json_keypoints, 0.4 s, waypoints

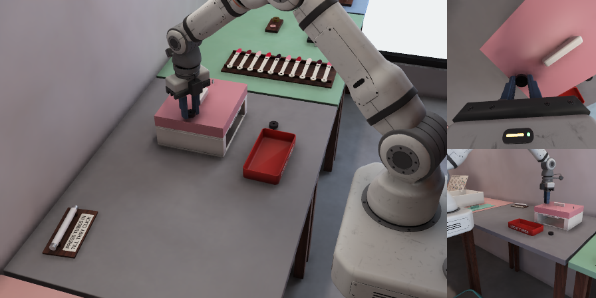R 632 -205 125, 0 0 -100, -55 -83 0, 25. Base. Camera 119 924 992, 27 -73 -63, -94 -33 -2
{"arm": {"points": [632.6, -204.8, 244.6, 644.7, -186.3, 124.5, 619.9, -223.7, 124.7]}, "base": [0.0, 0.0, 0.000]}

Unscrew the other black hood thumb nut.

{"arm": {"points": [632.8, -204.8, 246.3, 648.6, -180.9, 126.2, 616.4, -229.1, 126.4]}, "base": [0.1, 0.0, 0.000]}
